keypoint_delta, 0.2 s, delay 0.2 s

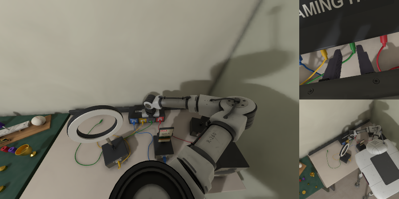R 6 621 417, 0 99 11, 100 -1 6, 30. Base. Camera 689, 0 70 72, 100 0 0

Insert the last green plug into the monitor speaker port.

R458474492502499510502499505
